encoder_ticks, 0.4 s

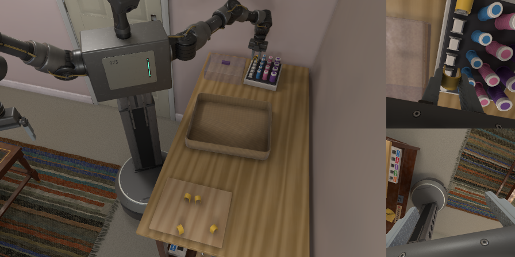R joints -18 139 28 107 -75 44 133, 430 -426 472, 0 0 -100, 0 -100 0, 110. L joints 82 130 -119 51 -64 25 -22, -191 802 139, 0 0 -100, 62 79 0, 27. Torso joints 857. Base. Camera 1153 -29 1194, -63 19 -75, 29 96 1
1844,3629,2372,3264,1191,2548,3562,110,2985,3522,693,2629,1317,2335,1798,27,857,0,0,2048

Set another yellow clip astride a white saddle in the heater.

1844,3628,2372,3266,1191,2547,3564,110,2997,3511,678,2595,1314,2348,1788,21,858,0,0,2048
